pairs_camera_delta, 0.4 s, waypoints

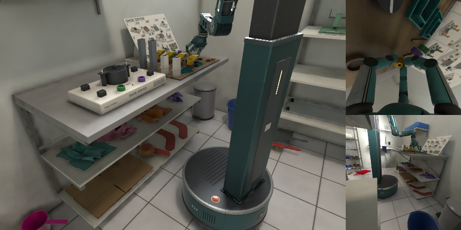R 116 -427 1427, -46 34 82, -48 -87 9, 19, tips 0 -22 152, 9 5 147, -18 10 151. Base. Camera 1199, -2 -86 -50

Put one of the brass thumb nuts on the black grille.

position x=+2 y=-3 z=+4 rotation rx=-2.9 ry=+1.8 rz=+25.7 grip=-15 thumb thumb_x=+0 thumb_y=+9 thumb_z=-4 index index_x=-1 index_y=+0 index_z=-1 middle middle_x=+9 middle_y=-7 middle_z=-4 | base forward=+0 left=+0 turn_left=+0.0
